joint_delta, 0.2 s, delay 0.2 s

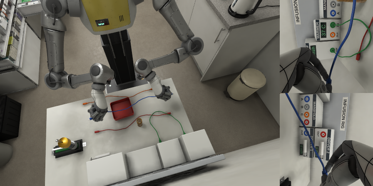R joints 30 29 -53 122 -23 -105 12, 586 -207 1089, 34 -74 -58, 92 39 5, 1, tips 18 38 122, 19 62 124, 7 49 68, -11 47 60. L joints 37 38 -74 120 -16 -116 40, 541 226 1021, 20 78 -59, -97 22 -5, 3, tips 17 -33 122, 19 -56 124, 7 -49 67, -11 -46 60. Torso joints 873. Base. Camera 870 1 1811, -44 7 -90, 25 97 -5

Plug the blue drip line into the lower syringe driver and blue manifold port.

R500500500500500500500499t500505499i500495498m500500501r500499501 L500499501501501498499497t502494498i501506497m500500501r500500501 B500500500
